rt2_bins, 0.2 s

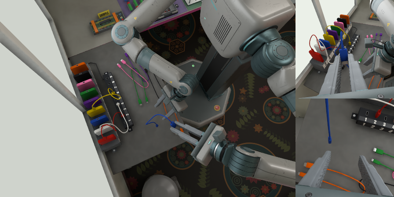R 437 173 132, 41 3 -91, 10 -100 1, 62. L 454 301 392, 40 -72 -57, -87 -49 0, 16. Base. Camera 609 388 1226, -12 -27 -96, -91 42 0

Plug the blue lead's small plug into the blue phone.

0 127 138 127 128 126 126 131 128 119 130 128 128 128 255 128 128 128
